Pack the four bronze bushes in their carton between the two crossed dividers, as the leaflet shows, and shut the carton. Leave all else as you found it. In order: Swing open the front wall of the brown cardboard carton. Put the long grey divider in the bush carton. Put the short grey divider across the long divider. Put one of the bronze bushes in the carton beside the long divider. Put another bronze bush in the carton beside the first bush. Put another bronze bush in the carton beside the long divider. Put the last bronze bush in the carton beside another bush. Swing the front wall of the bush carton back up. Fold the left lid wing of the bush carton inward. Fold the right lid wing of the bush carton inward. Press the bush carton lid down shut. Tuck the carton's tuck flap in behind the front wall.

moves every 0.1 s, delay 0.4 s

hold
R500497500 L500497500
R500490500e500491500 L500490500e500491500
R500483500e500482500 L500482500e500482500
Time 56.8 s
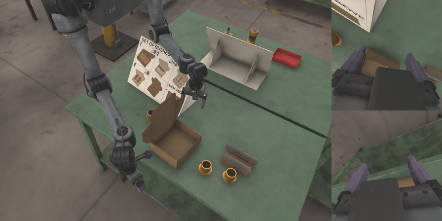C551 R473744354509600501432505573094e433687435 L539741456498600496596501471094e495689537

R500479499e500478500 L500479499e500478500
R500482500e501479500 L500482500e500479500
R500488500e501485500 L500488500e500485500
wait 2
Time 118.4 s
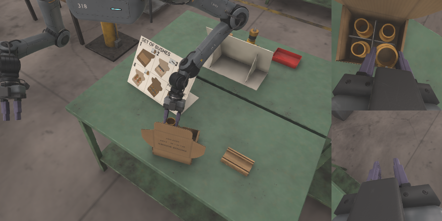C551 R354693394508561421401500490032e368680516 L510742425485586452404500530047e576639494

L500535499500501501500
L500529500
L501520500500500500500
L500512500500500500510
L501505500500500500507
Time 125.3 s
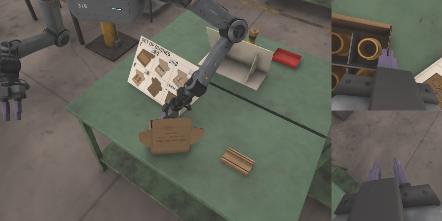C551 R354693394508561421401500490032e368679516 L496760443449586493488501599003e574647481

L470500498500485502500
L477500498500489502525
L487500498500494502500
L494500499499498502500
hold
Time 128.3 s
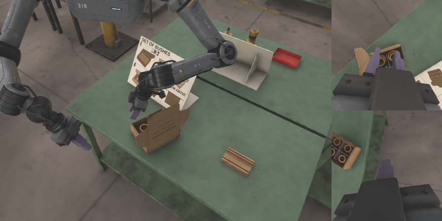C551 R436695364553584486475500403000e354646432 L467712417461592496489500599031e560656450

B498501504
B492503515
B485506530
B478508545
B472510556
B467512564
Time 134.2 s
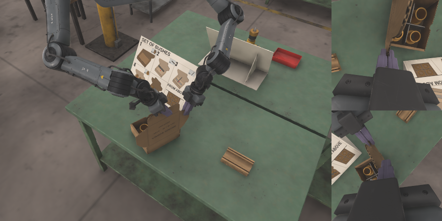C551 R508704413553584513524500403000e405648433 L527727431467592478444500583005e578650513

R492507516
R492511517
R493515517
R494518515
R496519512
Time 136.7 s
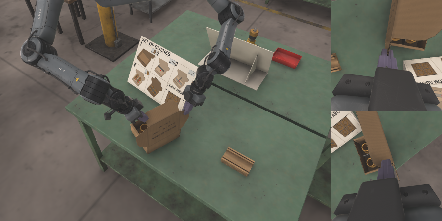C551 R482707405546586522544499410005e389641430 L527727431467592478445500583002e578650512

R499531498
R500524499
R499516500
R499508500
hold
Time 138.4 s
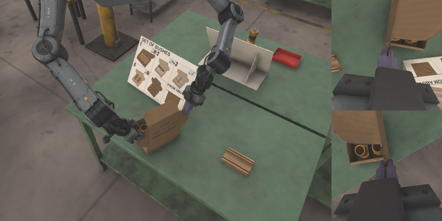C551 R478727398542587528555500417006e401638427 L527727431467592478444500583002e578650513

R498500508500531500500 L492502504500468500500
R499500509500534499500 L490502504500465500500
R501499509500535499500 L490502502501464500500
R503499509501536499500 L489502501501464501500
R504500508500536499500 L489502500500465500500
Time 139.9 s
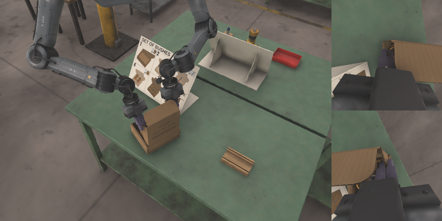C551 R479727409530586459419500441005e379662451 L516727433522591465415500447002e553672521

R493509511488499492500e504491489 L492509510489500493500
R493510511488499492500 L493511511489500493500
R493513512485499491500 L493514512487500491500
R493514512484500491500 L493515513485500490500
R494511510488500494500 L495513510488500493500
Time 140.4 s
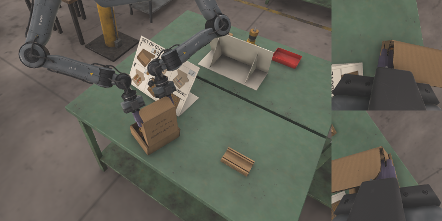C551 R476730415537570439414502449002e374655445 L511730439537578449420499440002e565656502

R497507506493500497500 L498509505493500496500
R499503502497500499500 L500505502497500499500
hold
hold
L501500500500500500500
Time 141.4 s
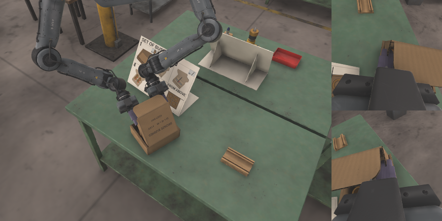C551 R472736421548544424415504448002e380663452 L507736445548554431419499442002e552651485

hold
hold
L501500500500500500500
hold
hold
hold
hold
L501500500500500500515
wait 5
L499499503499499501500
L498497508499498502500
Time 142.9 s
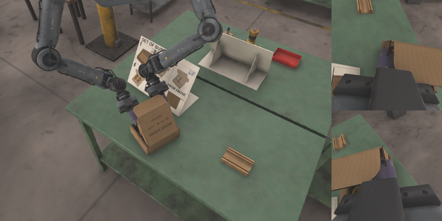C551 R472736421548544424415504448002e380663452 L507736445548554431418500443006e552651485

L499492515501500502500
L502486521503503501500
L507482519507507502500
L514479513512512504500
L517479501515516506483
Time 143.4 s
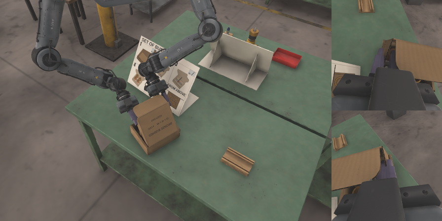C551 R472736421548544424415504448002e380663452 L506735447548555432419497441017e552652486

L517481489517520507500
L513486478518522508500
L508492470517523509500e527458506
L501499466516523509500
L495505463514522509500
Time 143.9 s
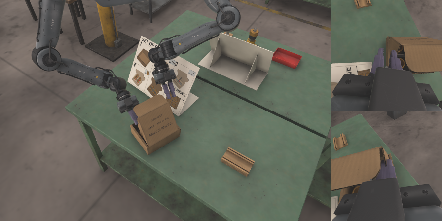C551 R472736421549544424415504448002e380663452 L512725453529571436408501460017e570641490

L490509468512520509500
L487510476510518508500
L486511487508514507500e490498488
L485511496505511506500
L487510501504508505500
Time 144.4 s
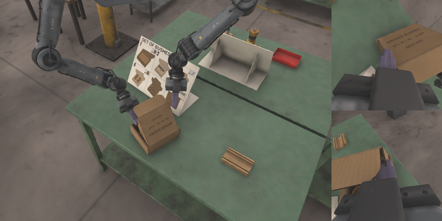C551 R472736421549544424415504448002e380663452 L514723436492589455400491500000e582621491

L489508502503506504500
R499501499500501501515 L493505501501504502500
hold
L499501501
hold
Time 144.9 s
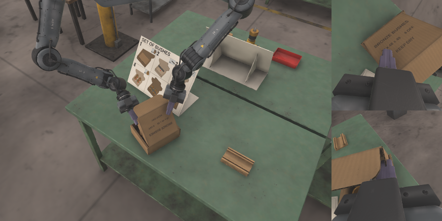C551 R472736421549544424415504448002e380663452 L506729432472591470405478521000e578621486

hold
hold
R498499502
R493496505
R486493513
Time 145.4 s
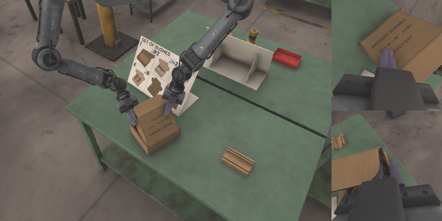C551 R472736421548544424414503448017e380663452 L505730432471591471405477523000e577622486

R482492521502500501500
R481494531504499503483 L499501501
R482497538505499504500e480503516 L498502502
R485501541506499505500e482507522 L496504505500498499500
R489504540507499505500e486508524 L493507509499497498500
R499506535506499505500 L491509511499496498500
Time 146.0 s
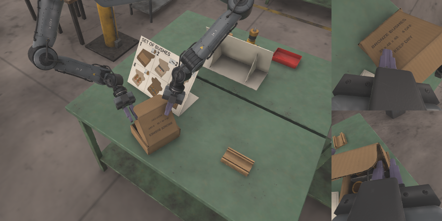C551 R466734426547545424414503448017e376663454 L505730432471591471405477523000e577622486

R510508529505498504500 L491510511499495498500
R519509524505498504500 L491511511498495498500
R522511521505499504500 L491512511498495498500
R522510518504500503500 L491513510499495498500e491511497
R518508514503500502500 L491513509499496498500e491510497
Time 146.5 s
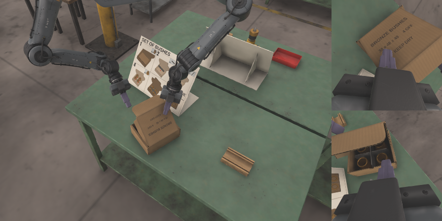C551 R460734447544558432416501446000e368666464 L503733435475592469404480519000e576625486

R512505509502499502500 L493510506499497499500e493509499
R505502504501499501500 L495507504499498500500
L497504502
L498502502500499500500
hold
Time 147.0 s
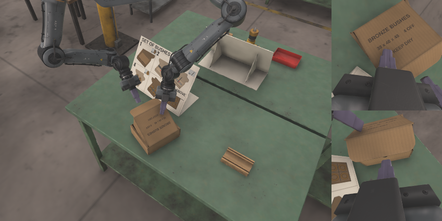C551 R471739458542566437416500445000e378673469 L499739440482592464402485511000e572631485

L499501501
hold
R500501499
R501502496501499500500 L498501501501499500500
R503504493
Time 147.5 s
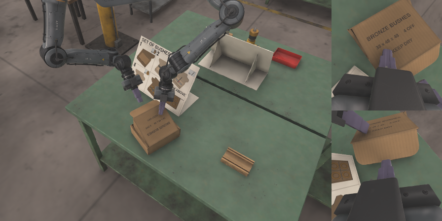C551 R472740459541567438417500444000e379673470 L498741441483591463401486508000e571633485

R503506492
R504508494e504499495
R503508496
R503508496499499500500
R503510496498499499500
R504511494498500498500
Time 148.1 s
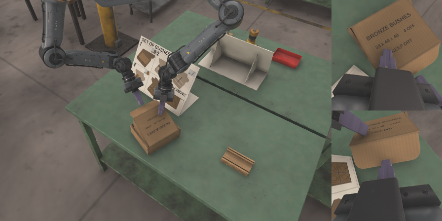C551 R473742456542567439417500444000e379672468 L497741441484592463401486507000e570633485

R505512492498500498500
R506511491497500498500
R506509490497500498500
R506507491498500498500
R506506491498500499500
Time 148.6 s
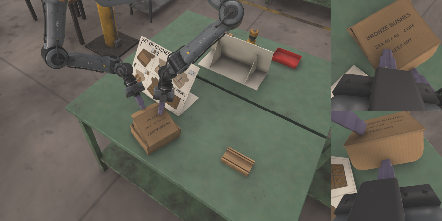C551 R475748453544565437418500443000e381673468 L497741441484592463401486507000e570633485

R505505492498500499500
R504503494498500499500
R502502495
hold
hold
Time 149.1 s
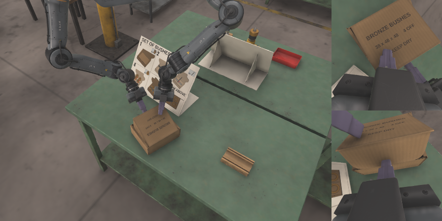C551 R479752449546560434418500443000e385674469 L497741441484592463401486507000e570633485

hold
R501501498 L499503501500499500500
R501502497500499500500 L499505501500498500500
R500503497 L498507502
R500503497 L497509503
R501503498e503499497 L497509503
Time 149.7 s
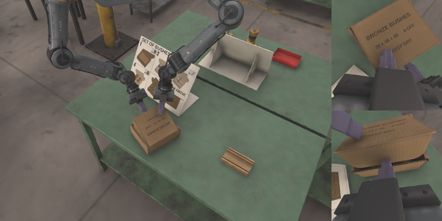C551 R479753447546559434418500443000e386675469 L497741441484592463401486507000e570633485

R500502499 L497509503
R498500501 L497508503
R495498506 L497507503
R491494512 L498508502
R488491517 L499509502
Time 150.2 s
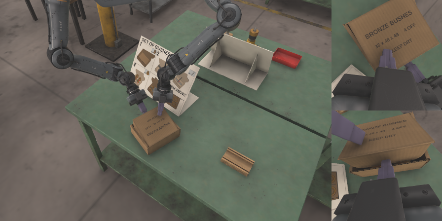C551 R479754447547559434419500442000e386675469 L496745442485591463401486506000e569636485

R484488522 L498511502e495504498
R485483522 L498511503
R485479522 L498510502
R487475520e483499513 L498509502
R489476515e481499517 L498507502
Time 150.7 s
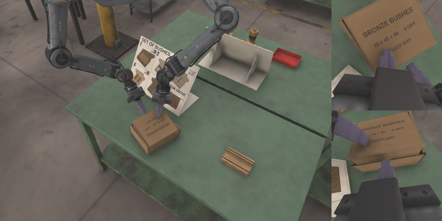C551 R476752452547559434419500442000e383675471 L495749444484591463401486506000e567639486

R492478510e483499516 L498505502
R495482507e487499513 L499504501
R497487505e492500510 L499503501
R498494503
hold
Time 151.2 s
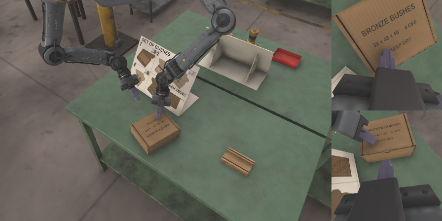C551 R468740463547559435419500442000e374674476 L494754444485591463401486506000e564642486

hold
hold
hold
R499497502500500500540 L499495502
R497494504500500500540e494499507 L499487503
R496492505500500500540e491499511 L501477503
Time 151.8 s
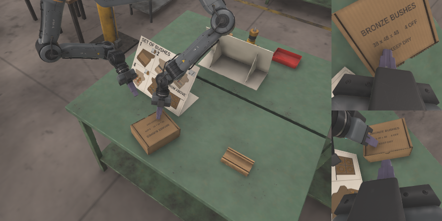C551 R467735465547559434418500442000e370674480 L494755444485591463401486506000e564642486

R496491505500500500540e492499511 L503469503500500500540
R496490505500500500540e492499510 L504462505500500500540
R496489506500500500540e493499510 L503457506500500500540e517477501
R497491505500500500540e494499510 L503456507500500500540e516477501
R498494503500500500540e495499509 L503457506500500500540e514478501
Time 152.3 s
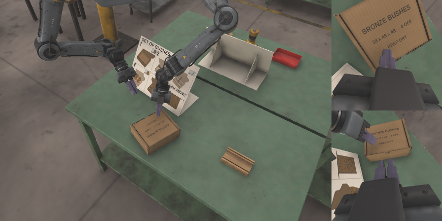C551 R465732466547559434418500442016e368674483 L494748446484592463401486506000e567639486

R499497502500500500527 L503464505500500500540e510482501
R499499501 L502473503500500500540e506486500
L500486502500500500540
L500495501500500500535
L500500501
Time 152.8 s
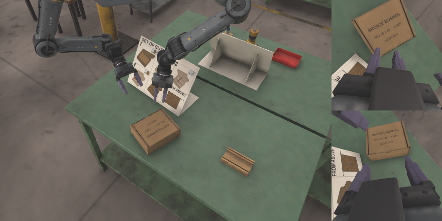C551 R464727469547559435419500442088e364673488 L496724449484591462401485506038e576627487

hold
hold
hold
hold
hold
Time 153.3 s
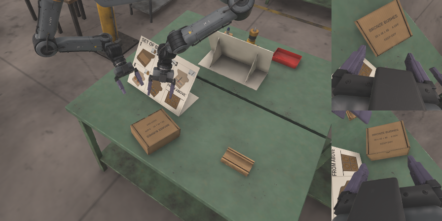C551 R463727469547559435419500442093e364673488 L496719450484591462401485506094e578624487

hold
hold
hold
hold
hold
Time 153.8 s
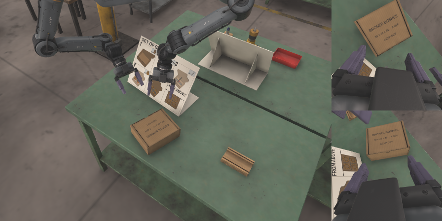C551 R463727469547559434419500442093e364673488 L496719450484591462401485506094e578624487

hold
hold
hold
hold
hold
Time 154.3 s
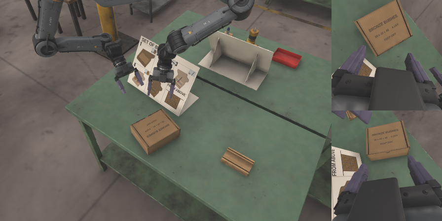C551 R463727469547559434419500442093e364673488 L496719450484591462401485506094e578624487

done
